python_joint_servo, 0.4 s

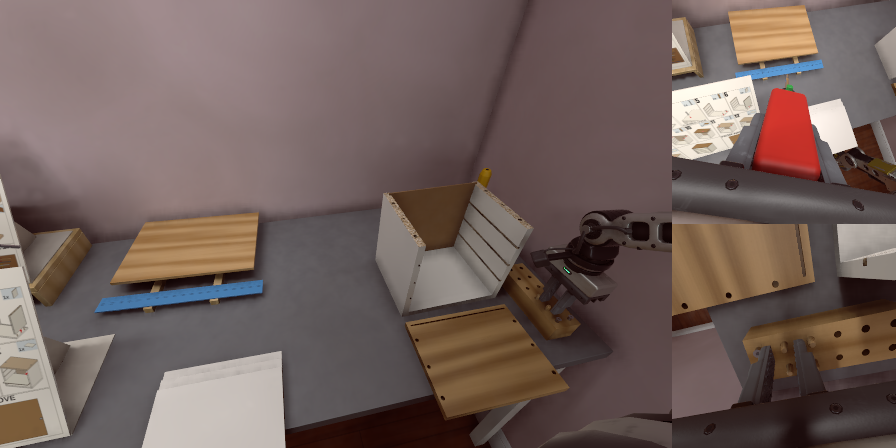R joints 90 93 -128 76 -79 54 -97, 264 -619 832, 0 0 -100, 97 -23 0, 22. L joints 122 76 -95 107 -71 78 -5, 448 294 1213, 43 -37 -82, -65 -76 0, 42. Torso joints 468. Base. Head -25 39. Camera 118 -36 1352, 71 -33 -63, -42 -91 0
right.servo_j([1.571, 1.620, -2.230, 1.329, -1.386, 0.936, -1.690])
right.gripper.move(0.022)
left.servo_j([2.130, 1.319, -1.652, 1.876, -1.232, 1.364, -0.090])
left.gripper.move(0.042)
torso.move(0.468)
base.move(0.000, 0.000, 0.000)
head.move(-0.436, 0.675)

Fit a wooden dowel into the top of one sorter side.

right.servo_j([1.537, 1.584, -2.261, 1.300, -1.337, 0.879, -1.707])
left.servo_j([2.131, 1.320, -1.650, 1.877, -1.231, 1.365, -0.089])
left.gripper.move(0.032)
head.move(-0.438, 0.675)
